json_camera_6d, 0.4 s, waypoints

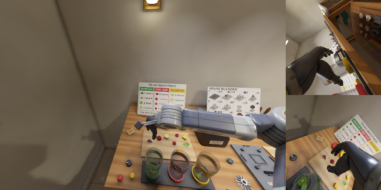R 46 198 502, 0 87 49, -27 -47 84, 44, tips 15 17 124, 23 77 126, 6 76 125, -10 41 65, -22 40 58. L 278 409 389, 8 -34 94, -100 -4 7, 96, tips 15 12 123, 21 -106 124, 4 -106 125, -13 -107 122, -27 -102 104. Base. Camera 614, 0 -87 -50
{"right": {"position": [0.046, 0.198, 0.502], "rotation": [-0.962, 0.138, -0.237, -0.274, -0.475, 0.836], "gripper": 0.044, "thumb": [0.015, 0.017, 0.124], "index": [0.023, 0.077, 0.126], "middle": [0.006, 0.076, 0.125], "ring": [-0.010, 0.041, 0.065], "little": [-0.022, 0.040, 0.058]}, "left": {"position": [0.278, 0.409, 0.389], "rotation": [-0.017, 0.940, 0.340, -0.996, -0.044, 0.071], "gripper": 0.096, "thumb": [0.015, 0.012, 0.123], "index": [0.021, -0.106, 0.124], "middle": [0.004, -0.106, 0.125], "ring": [-0.013, -0.107, 0.122], "little": [-0.027, -0.102, 0.104]}, "base": [0.000, 0.000, 0.000]}

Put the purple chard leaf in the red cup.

{"right": {"position": [0.042, 0.224, 0.585], "rotation": [-0.963, 0.137, -0.232, -0.270, -0.481, 0.834], "gripper": 0.045, "thumb": [0.015, 0.017, 0.124], "index": [0.023, 0.077, 0.126], "middle": [0.006, 0.076, 0.125], "ring": [-0.010, 0.041, 0.065], "little": [-0.022, 0.039, 0.059]}, "left": {"position": [0.278, 0.409, 0.388], "rotation": [-0.017, 0.940, 0.340, -0.996, -0.044, 0.072], "gripper": 0.096, "thumb": [0.015, 0.012, 0.123], "index": [0.021, -0.106, 0.124], "middle": [0.004, -0.106, 0.125], "ring": [-0.013, -0.107, 0.122], "little": [-0.028, -0.104, 0.102]}, "base": [0.000, 0.000, 0.000]}
